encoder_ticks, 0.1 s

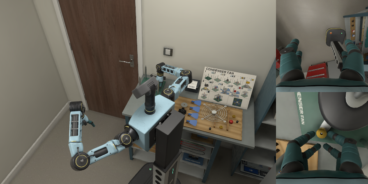R joints 86 93 -100 85 -81 80 -124, 365 -548 52, -5 14 -99, 41 -90 -14, 30, tips 19 -24 131, 19 22 131, -19 11 128, -19 -11 128. L joints 127 79 -91 120 -65 116 -43, 339 322 314, 0 0 -100, 0 -100 0, 112, tips 19 66 131, 19 -66 131, -19 -66 131, -19 66 131. Torso joints 727. Base. Camera -515 736 1457, 49 -54 -69, -77 -64 -4
3030,3103,914,3018,1125,2963,642,30,19,-24,131,19,22,131,-19,11,128,-19,-11,128,3489,2949,1008,3416,1308,3364,1555,112,19,66,131,19,-66,131,-19,-66,131,-19,66,131,727,0,0,2048

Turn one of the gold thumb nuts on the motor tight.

3027,3060,918,2900,1232,3032,618,29,19,-23,131,19,22,131,-19,19,130,-19,-20,130,3489,2949,1008,3416,1309,3364,1555,112,19,66,131,19,-66,131,-19,-66,131,-19,66,131,727,0,0,2048
